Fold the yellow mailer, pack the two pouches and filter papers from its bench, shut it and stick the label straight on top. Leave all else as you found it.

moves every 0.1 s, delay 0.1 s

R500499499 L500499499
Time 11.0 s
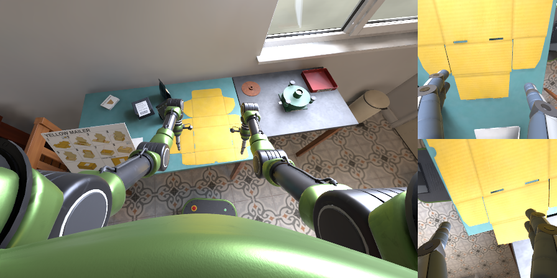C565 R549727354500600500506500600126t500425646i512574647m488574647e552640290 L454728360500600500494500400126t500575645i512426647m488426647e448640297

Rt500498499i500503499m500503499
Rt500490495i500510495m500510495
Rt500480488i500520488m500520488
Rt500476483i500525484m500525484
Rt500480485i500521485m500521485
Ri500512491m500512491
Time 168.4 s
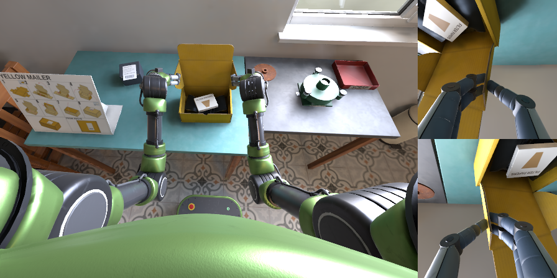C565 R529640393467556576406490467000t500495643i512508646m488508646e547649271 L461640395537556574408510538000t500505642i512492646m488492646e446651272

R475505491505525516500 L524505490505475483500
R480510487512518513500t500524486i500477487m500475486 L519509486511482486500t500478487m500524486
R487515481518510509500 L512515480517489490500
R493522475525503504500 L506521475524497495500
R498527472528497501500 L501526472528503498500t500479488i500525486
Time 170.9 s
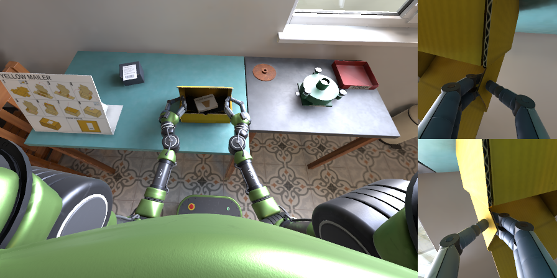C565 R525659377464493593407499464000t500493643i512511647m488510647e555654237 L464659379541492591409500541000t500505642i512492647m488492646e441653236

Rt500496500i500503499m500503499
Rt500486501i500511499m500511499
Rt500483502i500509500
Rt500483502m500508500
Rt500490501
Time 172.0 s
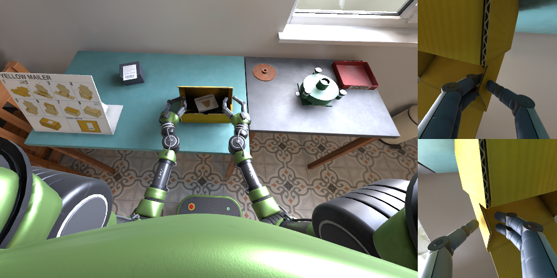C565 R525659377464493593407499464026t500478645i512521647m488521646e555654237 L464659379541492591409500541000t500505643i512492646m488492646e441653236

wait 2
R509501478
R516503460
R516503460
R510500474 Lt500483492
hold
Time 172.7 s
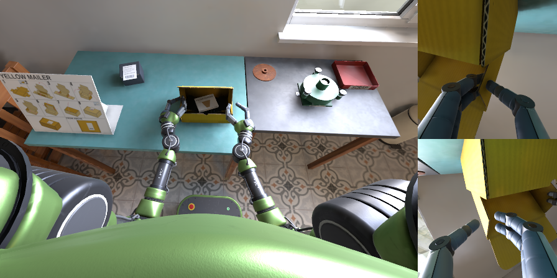C565 R529660367464493593407499464026t500478645i512521647m488521646e559652227 L464659379541493591409500541000t500505643i512492646m488492646e441653237

hold
hold
hold
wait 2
R493491481497505490500t500497500i500504500m500504500
R485481464493510480500t500488500i500512500m500512500 Lt500483493i500527482m500528482
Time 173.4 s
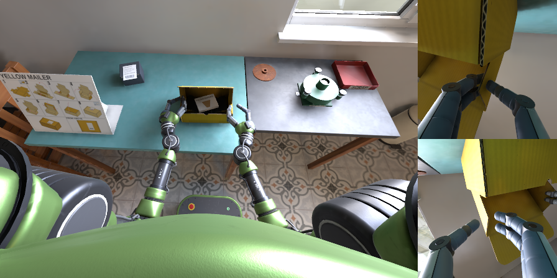C565 R529660366464493593407499464026t500478645i512521647m488521646e559652226 L464659379541493591409500541000t500505643i512492646m488492646e441653237

R478469458489514475500t500480500i500520500m500520500
R476459465487515475500
R473450480486513478500
R471443492486510481500
R470439500483506484500
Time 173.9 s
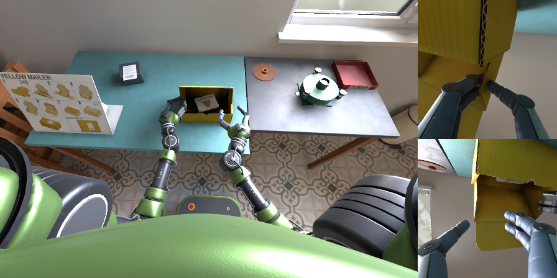C565 R519643353485519597406527480065t500458645i512540647m488540647e564652230 L464659379541493591409500541000t500505643i512492646m488492646e441653237

R469440505481501485500
R469444509477497485500
R469450513475494484500
R469458519474491482500
R468465523472489481500
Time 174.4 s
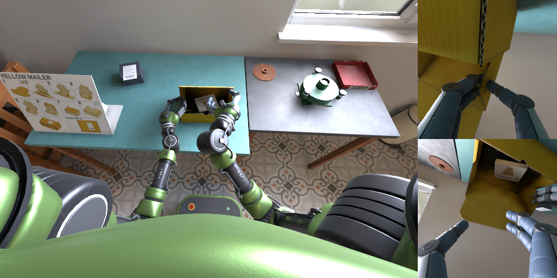C565 R507622357490550586414539467066t500458645i512541647m488541646e544653253 L464659379541493591409500541000t500505643i512492646m488492646e441653237

R467474529471486479500
R467480533470485478500 L501500499
R467485537470481477500
R467489540471478477500
R467491541472475477500
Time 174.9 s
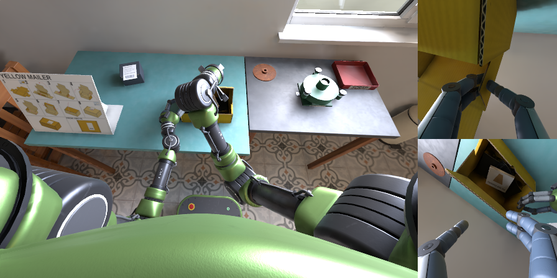C565 R495616369494581559434541437066t500458645i512541647m488541646e522639282 L464659378541493591409500541000t500505643i512492646m488492646e441653236

R467495540475474478500
R471508531478474480500 Li500528482m500529481
R476522521483477483500
R485523510489484489500
R493515504
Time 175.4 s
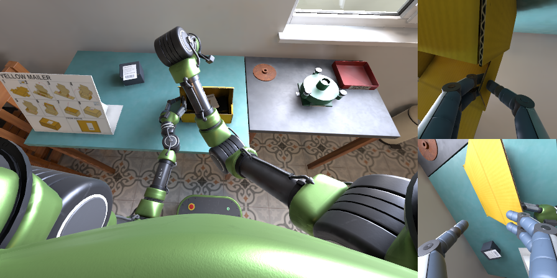C565 R482620382506596528474528408066t500458645i512541647m488541646e514626296 L464659378541493591409500541000t500506643i512493646m488492646e441653236

hold
hold
hold
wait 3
R502500499
hold
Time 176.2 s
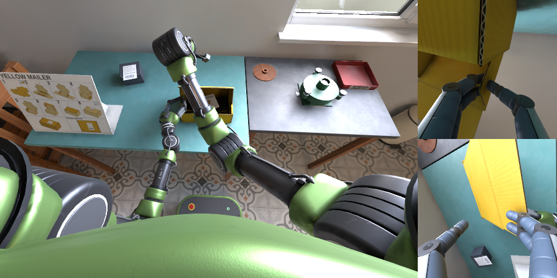C565 R481621383507596527477527407066t500458645i512541647m488541646e514626296 L464659378541493591409500541000t500506643i512493646m488492646e441653236

hold
R500506493500495500500
R498512487499491500500
R497518482499489501500
R498520482498489501500
R498523484497490501500
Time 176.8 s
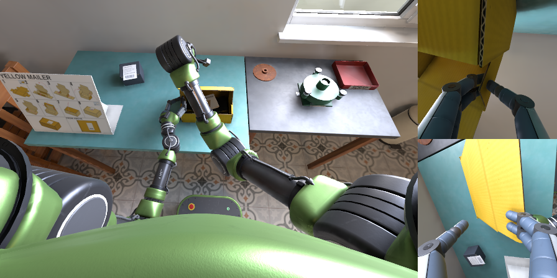C565 R480626378503596526487526404065t500458645i512539647m488541646e516630292 L464659378541493591409500541000t500506643i512493646m488492646e441653236

R499525486496491500500 Li500527481m500529479
R499528490497493500500i500503500
R499530493498494500500i500504500
R500530497500496500500m500503501
R501530501501498500500i500505501m500504501
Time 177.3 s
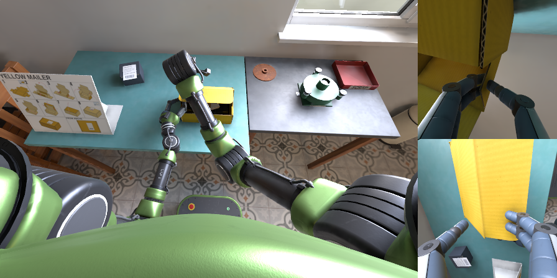C565 R479637375501597523497523403064t500458645i512539646m488539646e520635288 L464659378541493591409500541000t500506644i512493646m488492646e441653236

R501529506
R502527509i500505501m500505501
R501519508500500500500i500502500
Ri500499499
R501505502i500497499m500501500
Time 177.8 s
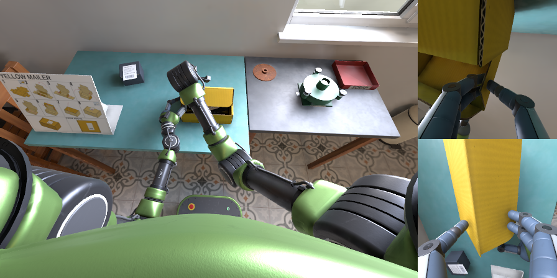C565 R479645377501597522497522403069t500458645i512544647m488543647e522637286 L464659378541493591409500541000t500506644i512493646m488492646e441653236

R501502500i500497500
Ri500497500m500499500
hold
Ri500496501 Lt500491497i500515492m500516492
Rm500498500 Lt500499500i500501500m500501500
Lt500502500i500499500m500499500
Ri500496500 Lt500503500i500498499m500498499
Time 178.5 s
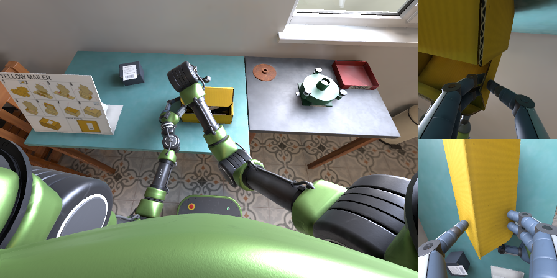C565 R479645378501597522497522403067t500458645i512542647m488542647e522637286 L464659378541493591409500541000t500507644i512491647m488490647e441653236

Lt500504500i500497499m500497499
Lt500509500i500492499m500492499
Lt500515501i500488500m500487500
Lt500511501i500490500m500487500
Lm500489500
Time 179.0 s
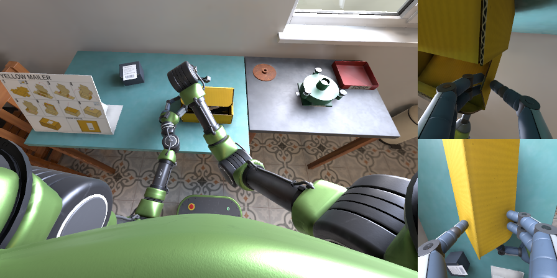C565 R479645378501597522497522403067t500458645i512541647m488542647e522637287 L464659378541493591409500541019t500518644i512483646m488482646e441653236

Ri500496500 Lm500492500
Lt500501501
hold
Lm500499501
Lm500501501
Lm500502501
Lm500503501
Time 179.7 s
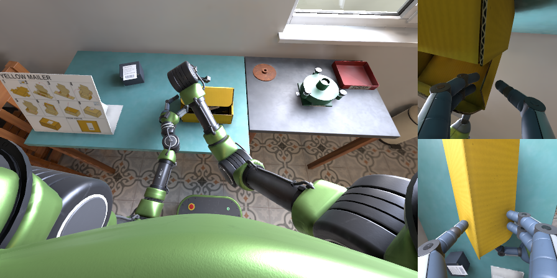C565 R479645378501597522497522403067t500458645i512541647m488542647e522637287 L464659378541493591409500541029t500522646i512479646m488474647e441653236

Lm500504500
Lm500504500
Lm500504500
Lm500504500
Lm500503499
hold
L497500493
L490501478500498499500
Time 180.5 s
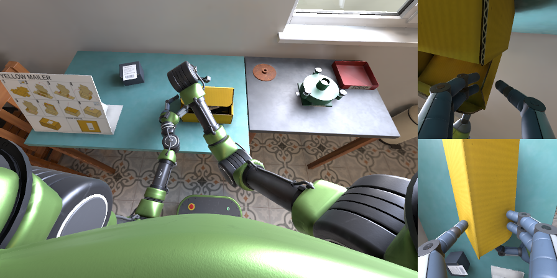C565 R479645378501597522497522403067t500457645i512541647m488542647e522637287 L464659378541493591409500541026t500522646i512479646m488480646e441653236

L483502467499493499500
L479502467496484499500
L478503477491476498500m500499500
L479507490483471496500
Rt500501500 L479513501475472493500
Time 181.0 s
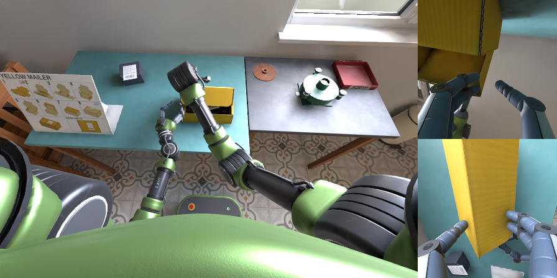C565 R479645378501597522497522403067t500457645i512541647m488542647e522637287 L455660369519499598402505519026t500522646i512479646m488479646e437651228

L481518509468479491500
L483519514464487488500
Ri500497500 L487516515462496486500
L491510514462503485500
L497503513463509485500
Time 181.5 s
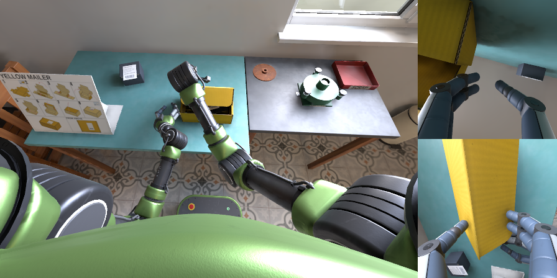C565 R479645378501597522497522403067t500458645i512541647m488542647e522637287 L448667373503539592402521494027t500522646i512479646m488479646e442653242

L502497512466515485500
L505494511470521485500
L506492510474526485500
L506491509479531484500
L507491509485534485500
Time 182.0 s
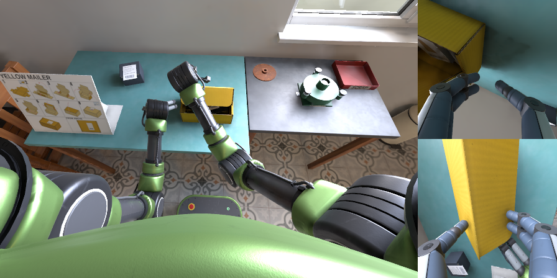C565 R479645378501597522497522403067t500458645i512541647m488542647e522637286 L449668377534571562408540504027t500522646i512479646m488479646e444653263

L508493508491535486500
L512498506495530488500
L517505503498521492500
L520511500
Ri500498500 L516516499
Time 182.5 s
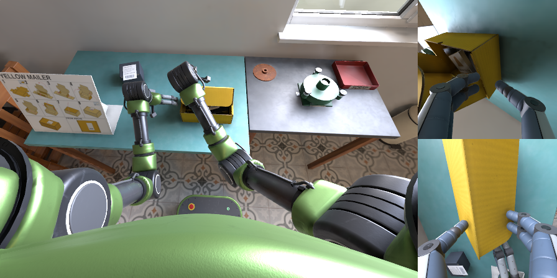C565 R479645377501597522497522403067t500458645i512541647m488542647e522637286 L455668379566568532425557534027t500522646i512479646m488479646e441650274

L511516499
L505511499500501500500
Li500502501
hold
Li500504501
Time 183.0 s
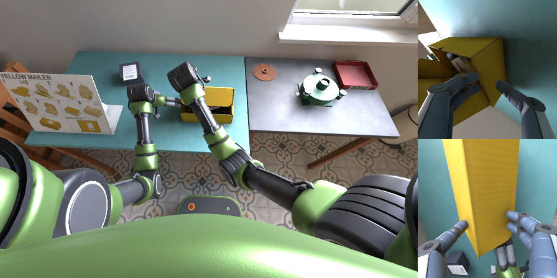C565 R479645378501597523497523403067t500458645i512541647m488542647e522637287 L457670380567567532426557535028t500522646i512476646m488479646e441650275

Rt500501501
Li500505501
R503504506498502501500 Li500506501
R506509512495504501500t500501500 Li500507501
R507515517492504501500
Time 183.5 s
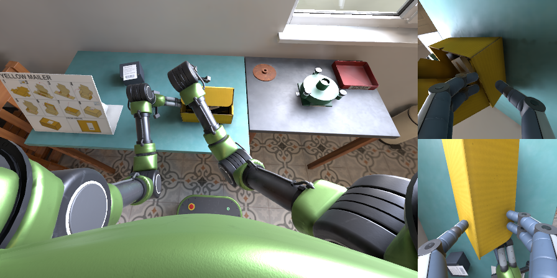C565 R480647380501598519495519402067t500458646i512542647m488543647e522636288 L457670380568567531427558535028t500522646i512476647m488479646e441650275

R506519517490503501500 Li500507500
R504523511493501500500m500498500 Li500508500
R503525503499500500500
R503527495506500499500t500501499i500496500m500497499 Li500509499
R502528490512500499500t500501499
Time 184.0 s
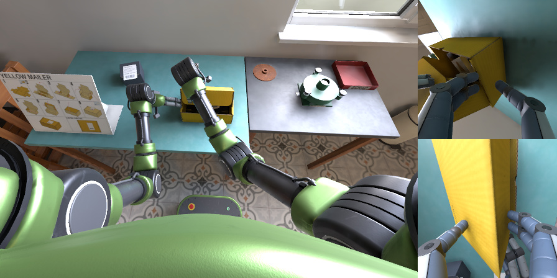C565 R481654383501599515493515401068t500458646i512542647m488543647e523635290 L457670380568567531427558535028t500522646i512476648m488479646e441650275

R502529487516500499500t500502500i500497500m500498500 Li500509499
R502529486517500499500t500506500i500495500m500495500 Li500510499
R502523489513500499500 Li500510498
hold
Rm500496500 Li500510498
